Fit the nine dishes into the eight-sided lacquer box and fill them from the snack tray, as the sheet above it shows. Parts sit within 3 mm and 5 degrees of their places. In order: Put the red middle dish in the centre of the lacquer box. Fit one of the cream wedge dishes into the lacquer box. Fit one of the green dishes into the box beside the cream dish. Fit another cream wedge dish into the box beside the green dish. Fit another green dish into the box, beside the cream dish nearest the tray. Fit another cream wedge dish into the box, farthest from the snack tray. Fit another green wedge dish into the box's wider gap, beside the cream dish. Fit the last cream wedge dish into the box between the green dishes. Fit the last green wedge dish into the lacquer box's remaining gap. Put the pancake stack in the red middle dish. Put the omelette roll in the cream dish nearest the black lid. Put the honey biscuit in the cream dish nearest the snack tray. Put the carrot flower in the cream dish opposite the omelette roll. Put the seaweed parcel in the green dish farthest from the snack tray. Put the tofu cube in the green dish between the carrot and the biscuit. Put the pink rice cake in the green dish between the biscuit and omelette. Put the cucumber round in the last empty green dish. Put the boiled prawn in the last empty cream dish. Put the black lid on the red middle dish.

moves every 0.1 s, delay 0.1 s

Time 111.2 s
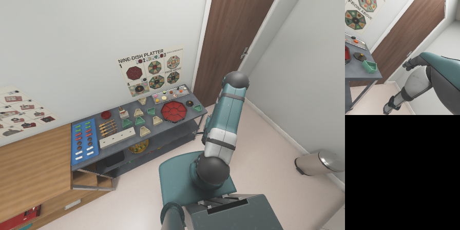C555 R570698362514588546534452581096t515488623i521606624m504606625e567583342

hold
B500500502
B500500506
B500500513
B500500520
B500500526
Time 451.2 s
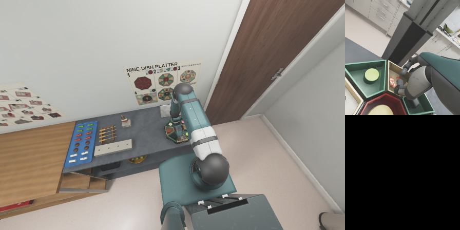C555 R521738353514599501510500400000t519539612i521571613m506535574e516604350

Rt499498505i501513502
Rt499497504i501513501
Rt499497504i501514500
Ri501514499
Rt500500501i501514499
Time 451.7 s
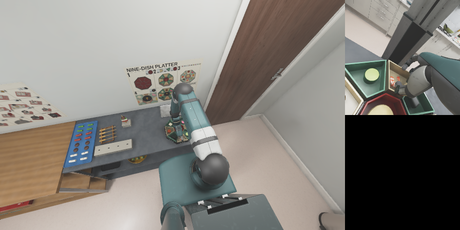C555 R521738353514599501510500400010t517536619i522588616m505534576e516604350

R501499499t501497500i501514498
R501491500501500500500t500498501i501513497
R503482502502503499500t499496503i500508499
R509477508508512495500
R516477513513523491500i500502501
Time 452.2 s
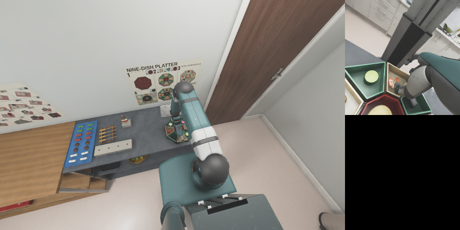C555 R522733354515599503506502400025t516532622i524609613m505534576e518597349

R521480515516530489500i500503501
R522484513517532489500t501497501i500503501
R521486510517533490500t501497501i500504500
R520487506517534490500t501497501i500504500
R518488502516535491500t500498500i500505499
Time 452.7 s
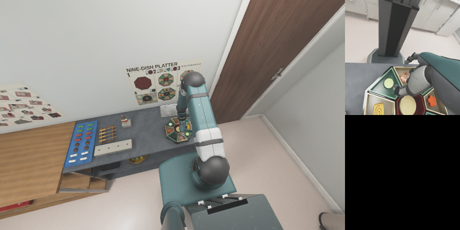C555 R533724360537592516462531413030t516529624i523614615m505534576e526586347

R517488499516535493500t500499500i501505499
R515489496515535494500t499500500i500505499
R512491494515535495500t499503500i500504499
R509496493515535497500i500504499
R507501492513532498500i500505498
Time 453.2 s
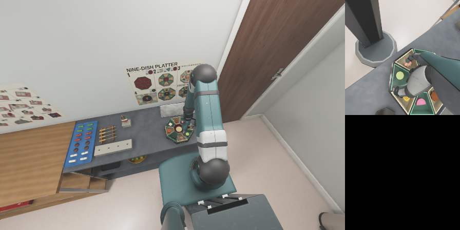C555 R542718359557582510426556463035t516528624i524622613m505534576e534575343

R505512493509522499500t499500500i501505498
R502519496505512500500i501505498
R500516499t500499500i501504497
Ri500505497
Ri500504497
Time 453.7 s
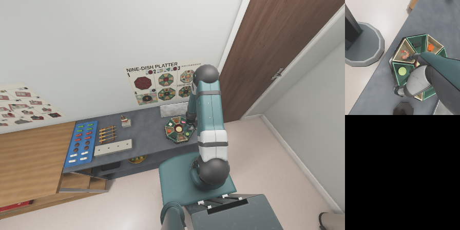C556 R544724356560580501420560499038t515529624i525630609m505534576e536578344

hold
R500500499i500502498
R499501493i500502499
R499503486
R499508484
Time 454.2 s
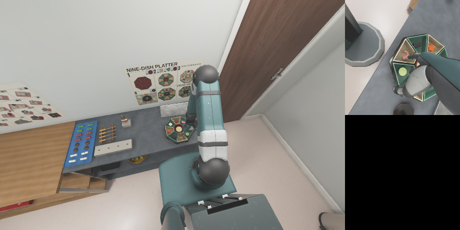C556 R544724355560580501420560499041t515529624i525635606m505534576e536577344

R499514486
R499518491
R500518496
R500513499
R500509500
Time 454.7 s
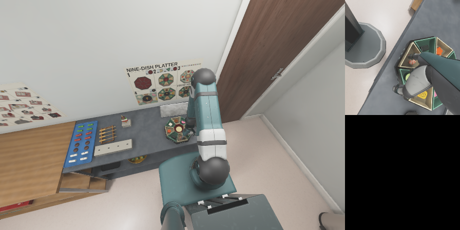C555 R543731350560580501420560498041t515529624i525635606m505534576e535585348

hold
hold
hold
hold
hold
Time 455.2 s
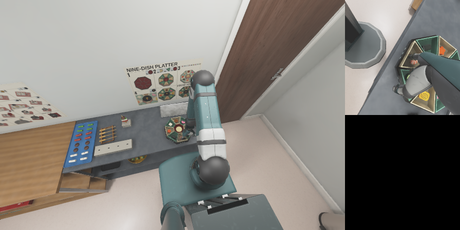C555 R543733350560580501420560498041t515529624i525635606m505534576e535586348

R499501500
R498501500500501500500
R497501500
R496500500
hold
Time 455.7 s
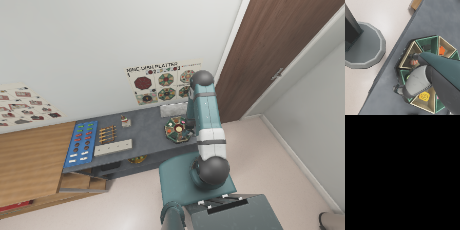C555 R543733350560580501420560499041t515529624i525635606m505534576e534586348

hold
hold
hold
R501495500500499500500
R501489500
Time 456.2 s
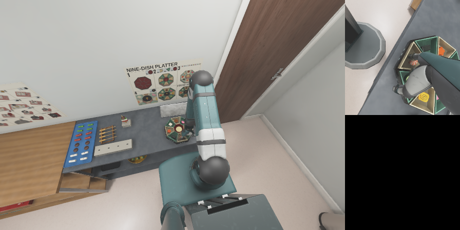C555 R542733350560580501420560499041t515529624i525635606m505534576e534586348

R500481500
R498476500
R493480500
R488488500
R491495500
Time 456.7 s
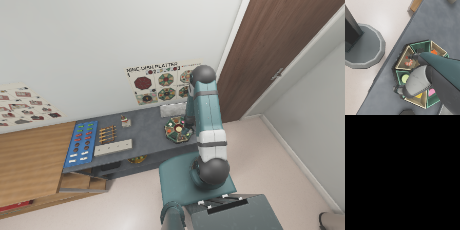C555 R539723350560580501420560499041t515529624i525635606m505534576e532576344

R496499500
hold
hold
R500501506
R500502513
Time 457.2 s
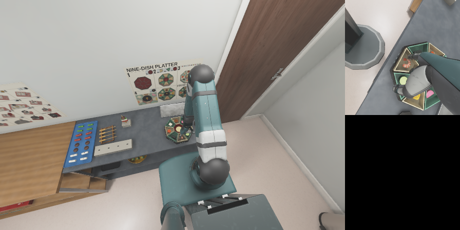C555 R538723351560580501420560499041t515529624i525635606m505534576e531576343

R501503520
R501505523
R500511519
R499517512
R500518506
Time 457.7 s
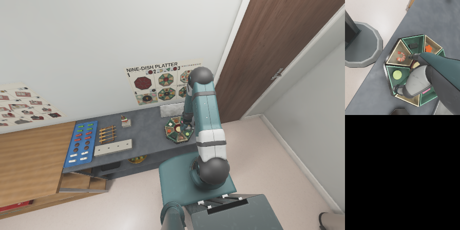C555 R538728360560580501420560498041t515529624i525635606m505534576e532582346

R500515502
R500511500
R500508499
hold
R500501500
